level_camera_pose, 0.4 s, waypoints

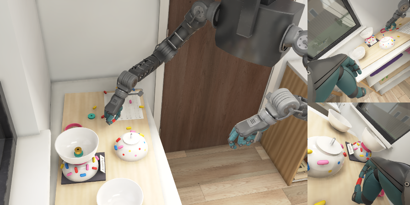R -152 1102 1196, -15 99 -1, -51 -8 -85, 11, tips 17 27 106, 18 64 108, 6 43 69, -10 41 61. L 359 870 852, 0 100 0, 98 0 20, 40, tips 15 -19 125, 23 -74 125, 6 -74 125, -10 -40 66. Base. Camera 1183, 3 63 78, 100 -4 0
R462775549485599499449492415011t500500500i500500500m500500500r500500500 L590718463500600500598500520040t500500500i500500500m500500500r500500500 B500500500

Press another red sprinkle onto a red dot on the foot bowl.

R483764544453588497476484404009t500501499i501497499 Lt500500499
